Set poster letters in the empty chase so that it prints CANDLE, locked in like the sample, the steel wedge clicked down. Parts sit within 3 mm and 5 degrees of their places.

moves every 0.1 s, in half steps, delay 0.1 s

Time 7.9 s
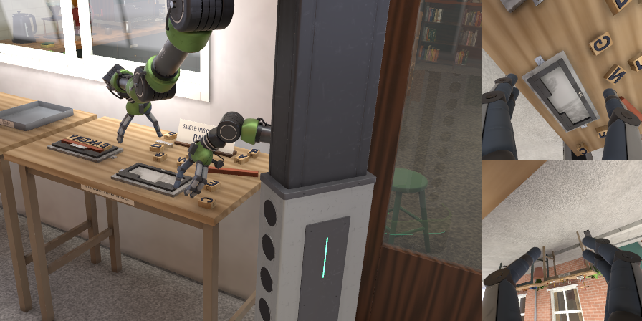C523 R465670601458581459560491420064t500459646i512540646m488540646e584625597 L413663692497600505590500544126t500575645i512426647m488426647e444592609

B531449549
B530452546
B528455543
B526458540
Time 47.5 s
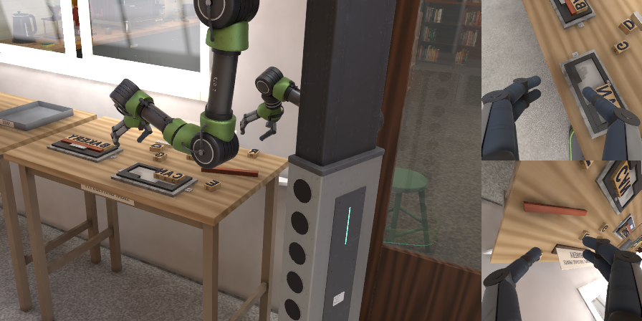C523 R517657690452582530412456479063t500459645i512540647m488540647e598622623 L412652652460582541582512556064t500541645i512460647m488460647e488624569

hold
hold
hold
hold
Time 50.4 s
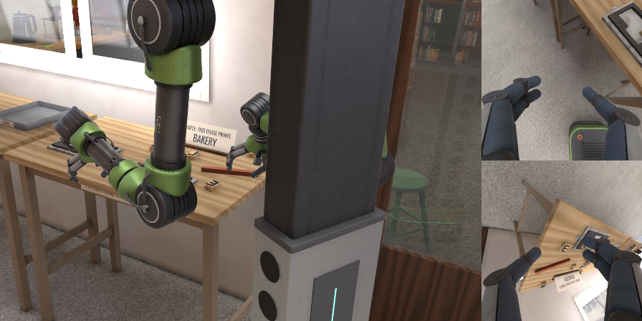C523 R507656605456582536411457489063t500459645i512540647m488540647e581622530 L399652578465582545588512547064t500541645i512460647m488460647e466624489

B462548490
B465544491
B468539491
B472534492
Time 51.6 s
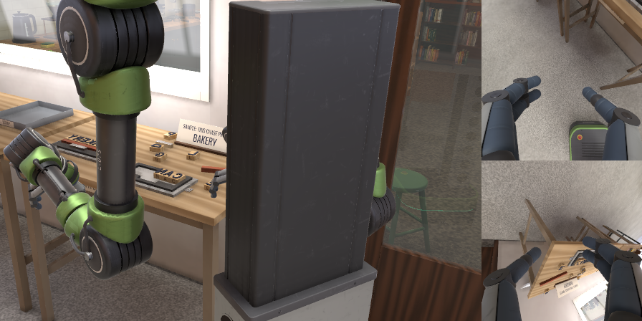C523 R498656562458582538410457494063t500459645i512540647m488540647e569622483 L389652541467582547590512542064t500541645i512460647m488460647e451624448

B518511488
B523514485
B528517482
B532519479
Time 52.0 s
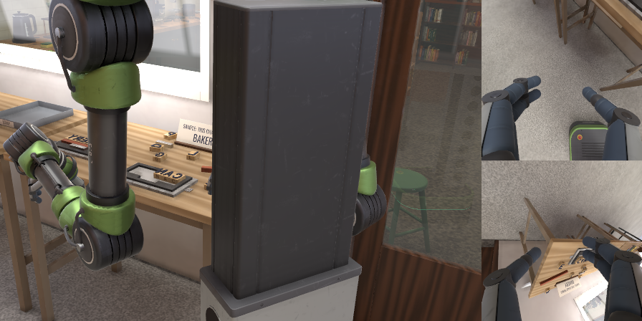C523 R495656567459582539410456497063t500459645i512540647m488540647e562622486 L385652549469582548591512539064t500541645i512460647m488460647e444624455

B537521475
B541524472
B545526470
B549528468
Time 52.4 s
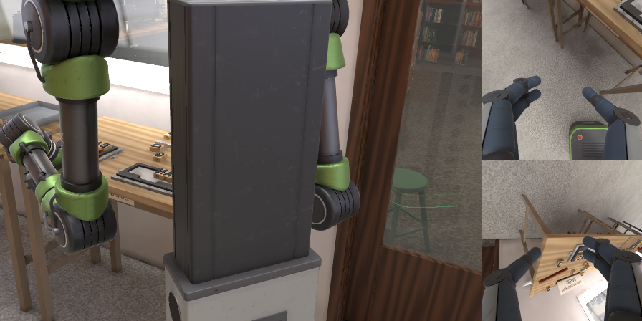C523 R488656576462582542410456503063t500459645i512540647m488540647e549622491 L377652567472582551594512532064t500541645i512460647m488460647e428624468

B553530466
B556532463
B559533462
B561534460
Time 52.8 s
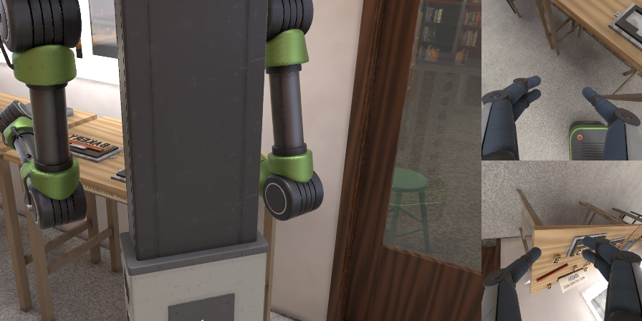C523 R478656591466582546411456512063t500459645i512540647m488540647e531622500 L367652593477582553597512523064t500541645i512460647m488460647e409624490

B563535459
B565536458
B566537457
B566537457
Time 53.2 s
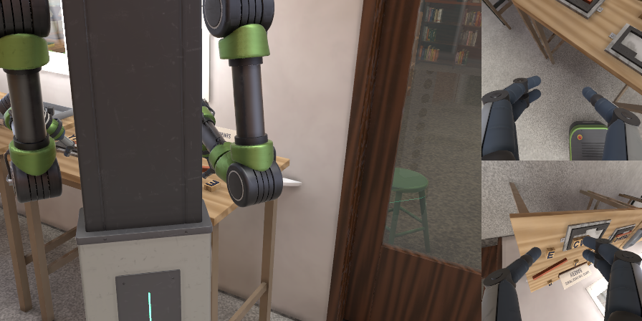C523 R469656611472582550413457522063t500459645i512540647m488540647e511622514 L359652625484582555599512511064t500541645i512460647m488460647e388624518

B566537456
B566537457
B566537457
B565536458
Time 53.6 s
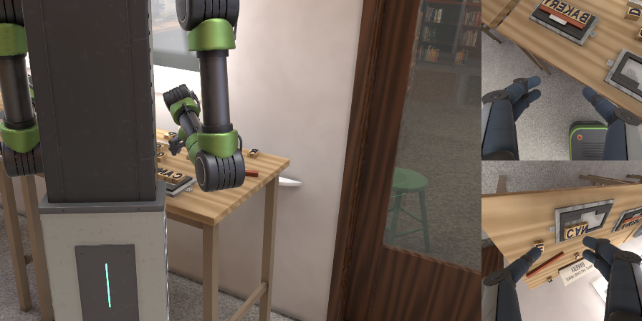C523 R462656632478582553416457534063t500459645i512540647m488540647e491622530 L354652661491582557599512498064t500541645i512460647m488460647e370624550

B563535459
B561534460
B559533462
B556532463
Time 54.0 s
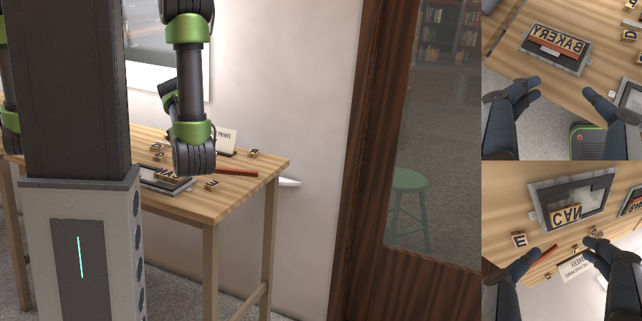C523 R458657653485582555421457543063t500459645i512540647m488540647e475622549 L354652695498582557598512486064t500541645i512460647m488460647e356624583

B552530465
B549528467
B545526471
B541524473
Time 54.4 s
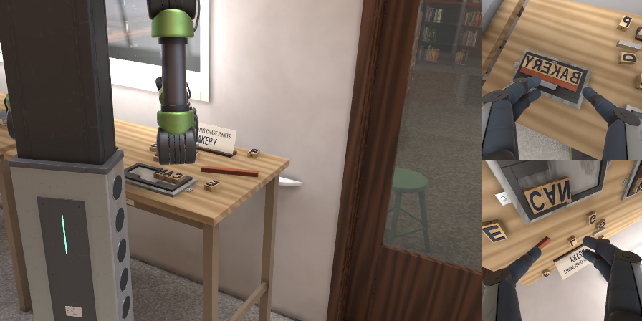C523 R456657671491582556426457551063t500459645i512540647m488540647e462622565 L358652723504582557596512476064t500541645i512460647m488460647e348624612

B537522476
B533519478
B528516482
B522513485
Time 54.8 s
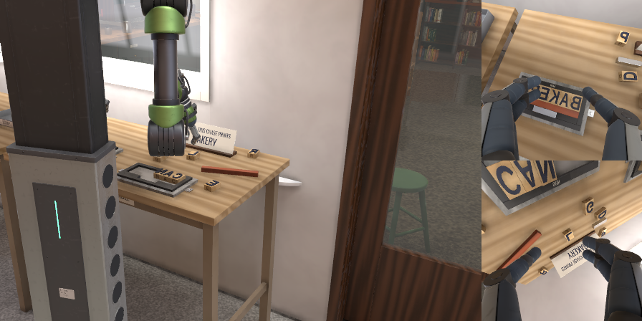C523 R456657684495582557430457557063t500459645i512540647m488540647e455622578 L362652743508582557594512469064t500541645i512460647m488460647e344624633

B517511489
B512508492
B507504495
hold
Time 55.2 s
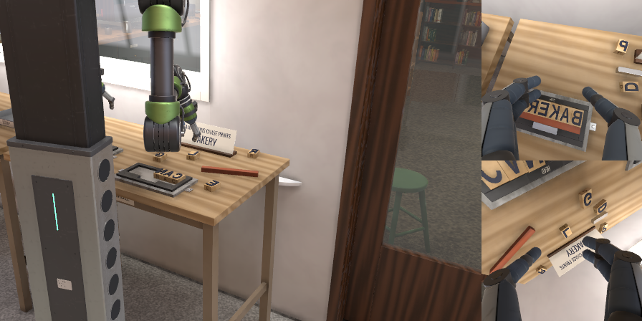C523 R457657691497582557432457559063t500459645i512540647m488540647e451622584 L365652753510582557593512466064t500541645i512460647m488460647e343624643

hold
hold
hold
hold
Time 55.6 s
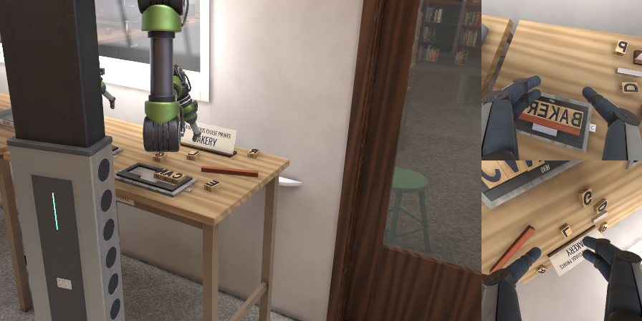C523 R457656690497582557432456559063t500459645i512540647m488540647e451622585 L365652753510582557593512466064t500541645i512460647m488460647e343624644

hold
hold
hold
hold
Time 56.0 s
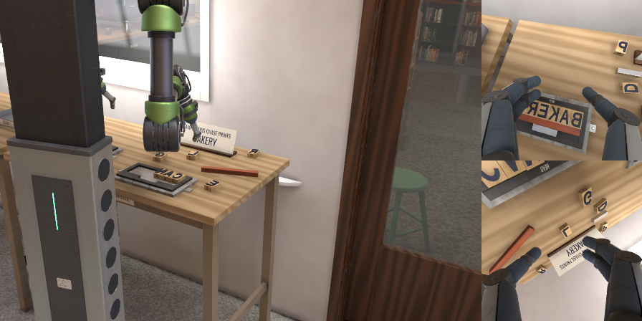C523 R457657691497582557432457559063t500459645i512540647m488540647e451622585 L365652754510582556593512466064t500541645i512460647m488460647e343624644

hold
hold
hold
R491504510501498497500
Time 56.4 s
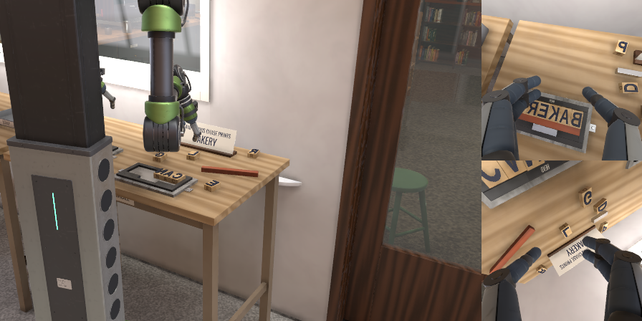C523 R457656691497582557432457559063t500459645i512540647m488540647e451622585 L365652753510582557593512466064t500541645i512460647m488460647e343624644

R482510525501498493500
R461522553500494489500
R444532578500490485500
R426542603501484487500
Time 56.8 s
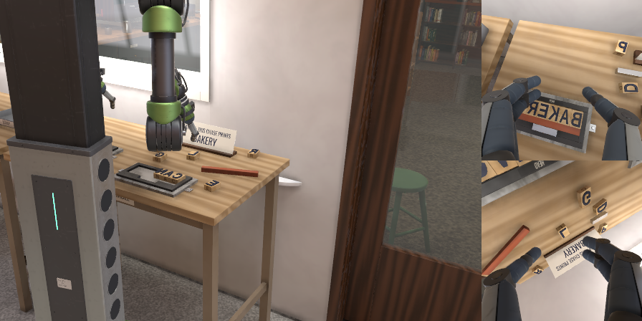C523 R454659696499582557429459558063t500459645i512540647m488540647e452623589 L365652753510582557593512466064t500541645i512460647m488460647e343624644

R417550617502480488500
R412554626500478489500
R410556627499480487500
R409558625499482481500
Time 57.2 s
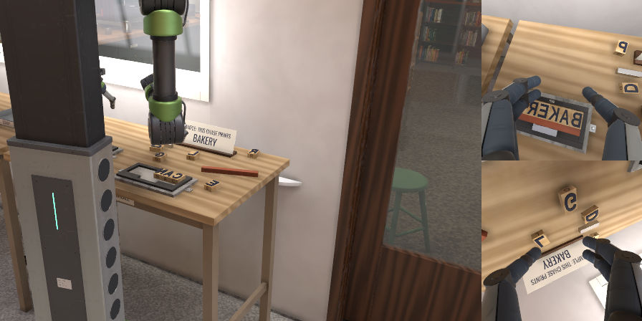C523 R440667716499582557421465550063t500459645i512540647m488540647e450625607 L365652754510582557593512466064t500541645i512460647m488460647e343624644

R410560622499484472500
R417560613501488465500
R426556598501492461500
R445548571499496468500
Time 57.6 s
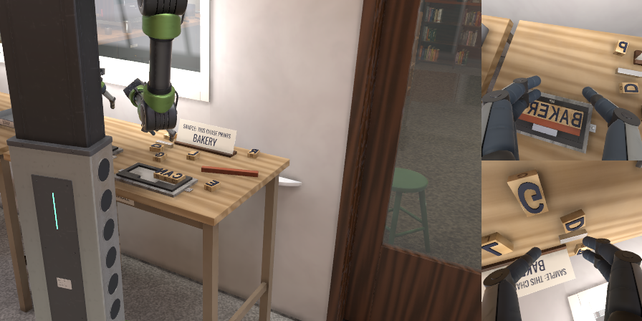C523 R426678736508582557412479543063t500459645i512540647m488540647e441622630 L365652754510582557593512466064t500541645i512460647m488460647e343624644

R466536543499498477500
R484522520
hold
hold
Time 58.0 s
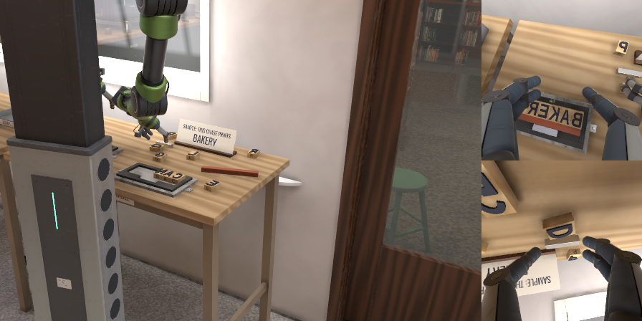C523 R420684744518581556410491542063t500459645i512540647m488540647e432616644 L365652754511582557593512466064t500541645i512460647m488460647e343624644

hold
R501500497
hold
R499506498502500499500
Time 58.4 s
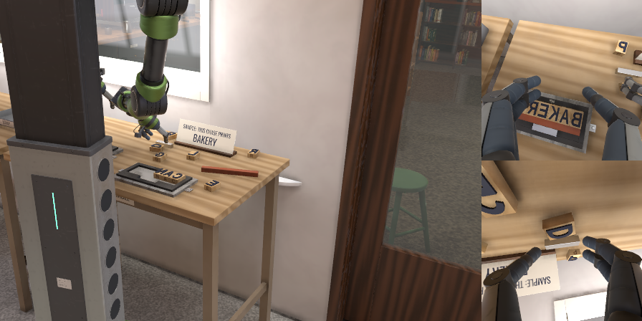C523 R420684744518581556410491542063t500459645i512540647m488540647e431615645 L365652754510582557593512466064t500541645i512460647m488460647e343624644

R498518501502502499500
R498528501t500503500i500498500m500498500
R500536500500502500500t500506500i500495500m500495500
R500532500t500507500i500493500m500493500
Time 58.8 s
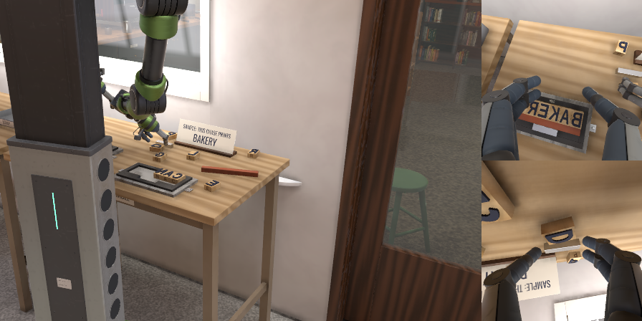C523 R420687744519580557410491543061t500460645i512539647m488539647e431615646 L365652754511582557593512466064t500541645i512460647m488460647e343624644

R501528497t500512500i500488500m500488500
R501518497t500502500i500499500m500498500
Rt500505499i500496499m500496499
Rt500507498i500494498m500496498
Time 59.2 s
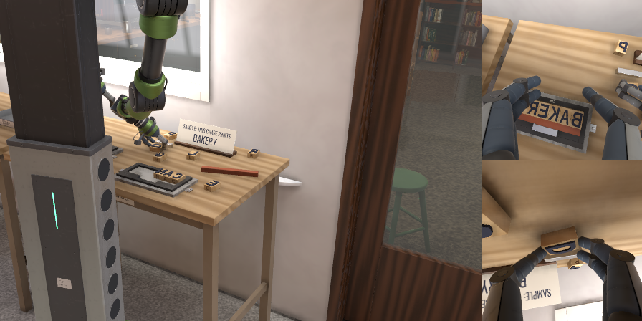C523 R420692744519580556410491543047t500468646i512533647m488531647e429613649 L365652754511582557593512466064t500541645i512460647m488460647e343624644

Ri500494499m500495499
Rt500507499i500493499m500496499
Ri500492499m500497500
Ri500491499
Rt500506499
hold
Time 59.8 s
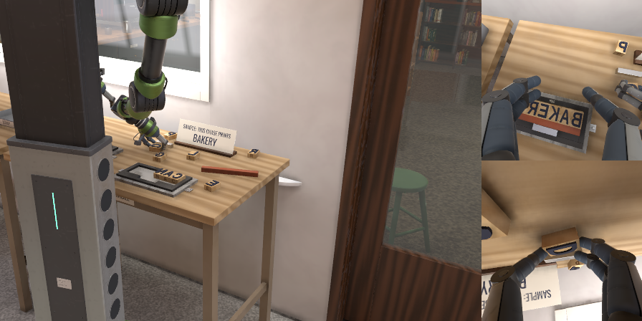C523 R420692744519580556410491543041t500471645i512532647m488526646e429613649 L365652754511582557593512466064t500541645i512460647m488460647e343624644

hold
hold
R504500498
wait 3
R501486493500498500500
R503472486500492500500
R506454458500476500500
R511444428500460500500
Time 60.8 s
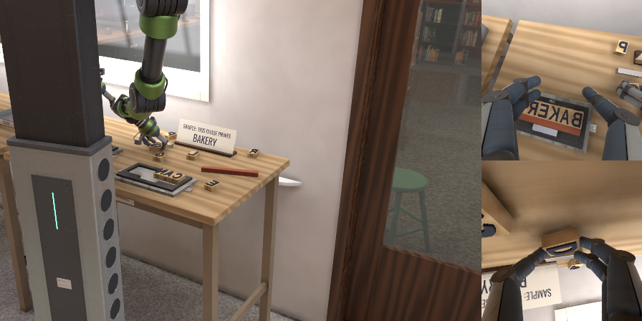C523 R420690744518580557410491542041t500471645i512532647m488526646e430614647 L365652754511582556593512466064t500541645i512460647m488460647e343624644

R516444394502440499500
R518450371502428499500
R521462359502418499500
R520470355502416499500
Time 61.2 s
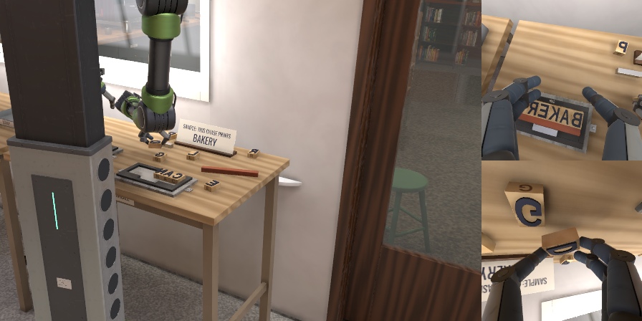C523 R421682730501581559402491515041t500471645i512532647m488526646e442623623 L365652754511582557593512466064t500541645i512460647m488460647e343624644

R520480355502414499500t500507499i500490498
R518486356501414502500
R518492356501414502500
R517498359501416502500
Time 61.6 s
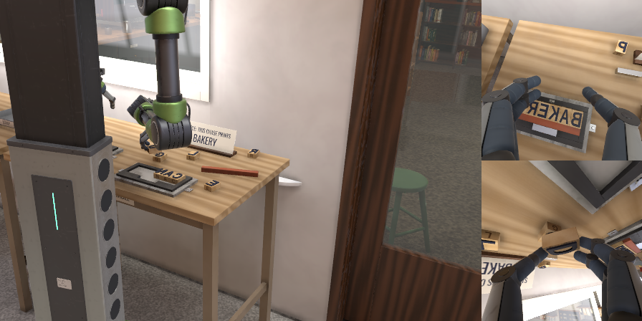C523 R424679706474581553406491467041t500471645i512532647m488526646e457623592 L365652754511582557593512466064t500541645i512460647m488460647e343624644

R514504373503424501500
R512508393503434501500
R507512423503454501500
R506514452502470499500
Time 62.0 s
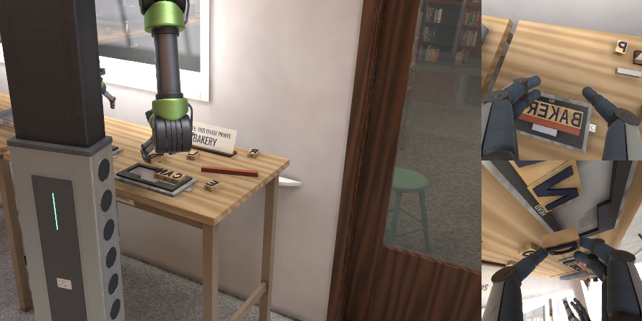C523 R426679684453580536430490430041t500471645i512532647m488526646e459616569 L365652753510582557593512466064t500541645i512460647m488460647e343624644

R503512475502484499500
hold
hold
hold
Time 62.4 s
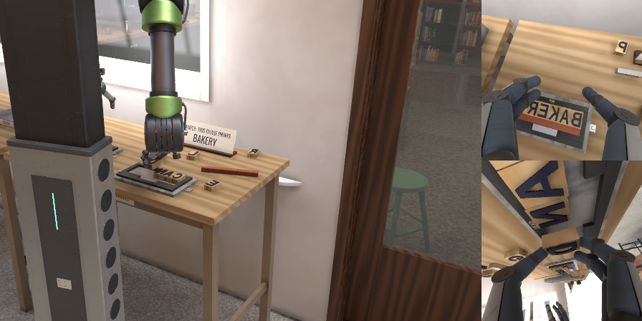C523 R427681678448580530440491421041t500471645i512532647m488526646e455614564 L365652754510582557593512466064t500541645i512460647m488460647e343624644

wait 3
R499500498
R497500499
hold
hold
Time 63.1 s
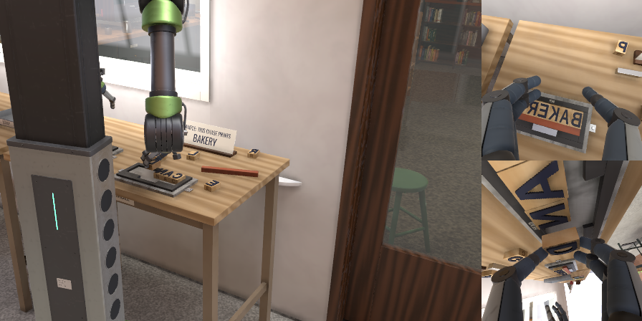C523 R427681678448580530440491421041t500471645i512532647m488526646e455614564 L365652754510582557593512466064t500541645i512460647m488460647e343624644

hold
R502508499499500503500
R503518501500500504500
R503528503500500504500
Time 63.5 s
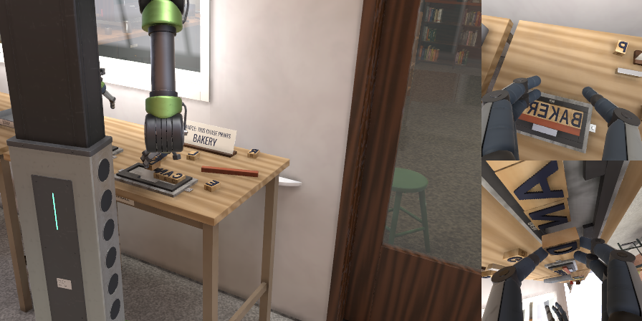C523 R426682678448580530440490421041t500471645i512532647m488526646e455614565 L365652754510582557593512466064t500541645i512460647m488460647e343624644

R501530502
R503528501
R504524498t500505499i500492499
R506518498t500502500i500497500
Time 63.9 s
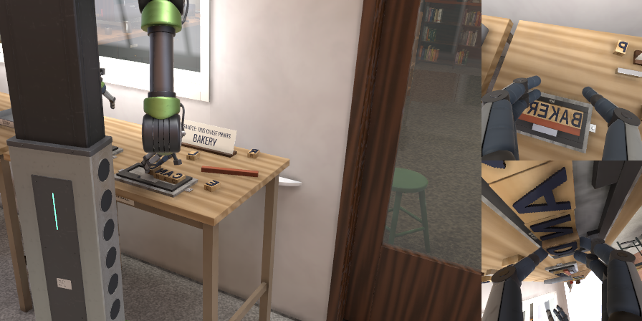C523 R427687679446579530440489421041t500471645i512532647m488526646e454615566 L365652754510582557593512466064t500541645i512460647m488460647e343624644

R506512498t500499500i500501500m500501500
Rt500498500i500502500m500503500
Rt500495500i500502499m500504500
Rt500494500i500503499m500505500
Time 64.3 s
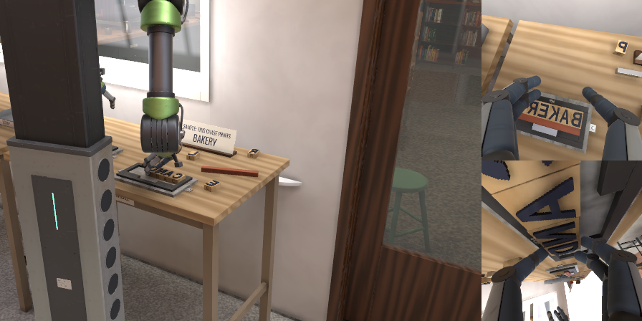C523 R427688679446579530440490421043t500471645i512536647m488527646e453615567 L365652753510582557593512466064t500541645i512460647m488460647e343624644

Rt500490501i500504500m500508501
Rt500489501i500503500
Rt500488501i500499500
Rt500489501
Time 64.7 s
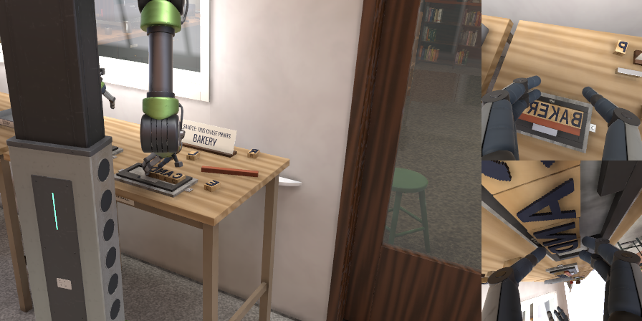C523 R428688679447579530440490421053t500466645i512539647m488535647e453615567 L365652753510582557593512466064t500541645i512460647m488460647e343624644

R501506497m500501500
Rt500498500m500501500
Rt500502500
Rt500503500
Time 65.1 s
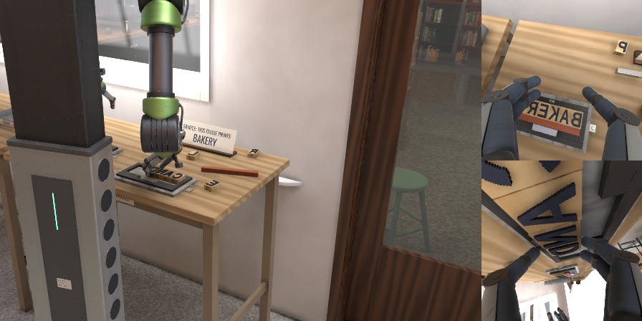C523 R428689679447579530440489421062t500457645i512537646m488536647e453615567 L365652754510582557593512466064t500541645i512460647m488460647e343624644

R499492498t500504500 L503500501503504501500
R499482498t500504500 L510502509510508502500
R499466498t500504500 L525506524521520509500
R499454498 L543512541536534513500
